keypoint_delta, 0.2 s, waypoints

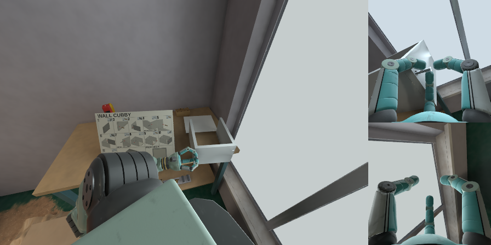R 387 727 -236, 72 69 -10, -54 65 53, 50, tips 0 -33 147, 28 16 147, -29 17 146. L 69 539 366, 99 -12 11, 10 -8 -99, 16, tips 0 16 132, 14 -8 133, -14 -8 133. Base. Head 55 40. Camera 1451, 0 64 77, 100 0 0

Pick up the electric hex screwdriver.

R500500500503497498498503503t500500501i500500500m500500500 L500499499499501504500501495t500500500i500500500m500500500 B500500500 E500500
